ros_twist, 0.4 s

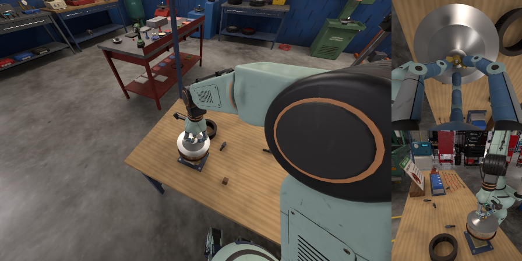R 383 329 200, 1 1 -100, 77 -63 0, 23, tips 0 -17 146, 20 8 147, -17 10 146. Base. Camera 44 230 709, 60 17 -78, 27 -96 0

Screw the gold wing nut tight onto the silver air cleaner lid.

twist: {linear: {x: -0.007, y: 0.003, z: -0.002}, angular: {x: 0.00, y: 0.02, z: -0.73}}
gripper: {position: 0.024}
thumb: {thumb_x: 0.000, thumb_y: 0.000, thumb_z: 0.000}
index: {index_x: 0.002, index_y: 0.000, index_z: -0.001}
middle: {middle_x: 0.000, middle_y: 0.000, middle_z: 0.000}
cmd_vel: {linear: {x: 0.000, y: 0.000}, angular: {z: 0.000}}
